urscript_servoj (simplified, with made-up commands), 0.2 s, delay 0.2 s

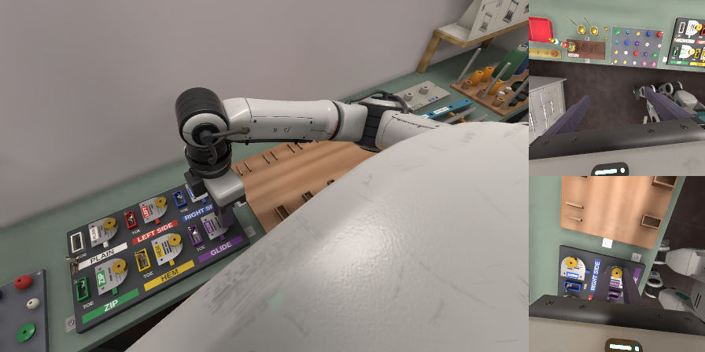R joints 49 40 -58 118 -116 105 164, 381 -164 34, 0 2 -100, -99 13 0, 23. L joints -1 120 14 105 122 -94 20, 357 421 304, 0 0 -100, 0 -100 0, 128. Torso joints 359. Base. Head -42 52. Camera 126 -50 511, 46 -41 -79, -67 -74 0
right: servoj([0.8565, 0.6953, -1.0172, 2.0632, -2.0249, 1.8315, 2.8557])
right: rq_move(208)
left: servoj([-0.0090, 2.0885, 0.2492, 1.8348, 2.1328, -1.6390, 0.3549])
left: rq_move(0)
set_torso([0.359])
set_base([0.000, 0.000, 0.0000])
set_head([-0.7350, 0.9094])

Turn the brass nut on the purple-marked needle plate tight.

right: servoj([0.8669, 0.6907, -1.0264, 2.0547, -2.0188, 1.8358, 2.8145])
right: rq_move(178)
set_base([0.000, 0.000, 0.0002])
